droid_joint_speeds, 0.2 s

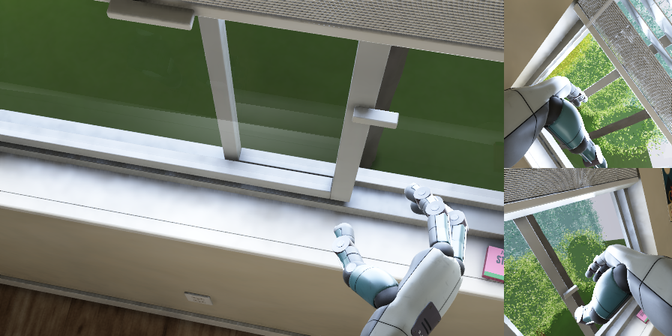R joints 109 109 -31 120 88 -68 89, 463 -555 1554, 77 40 -50, 55 -81 21, 69, tips 22 14 153, 30 103 155, 6 104 155. L joints 153 58 -48 126 -91 98 -31, 432 161 1671, 60 -77 -22, -74 -64 21, 119, tips 21 14 152, 30 -130 154, 6 -130 154. Torso joints 460. Camera 192 -488 2358, 35 11 -93, 20 -98 -4

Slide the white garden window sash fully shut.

[-0.07, 0.15, -0.49, 0.29, -0.49, 0.51, -0.04, 0.41, 0.000, 0.012, 0.000, 0.000, -0.007, -0.005, 0.000, 0.000, 0.000, 0.00, 0.00, 0.00, 0.00, 0.00, 0.00, 0.00, 0.00, 0.000, 0.000, 0.000, 0.000, 0.000, 0.000, 0.000, 0.000, 0.000, 0.000]
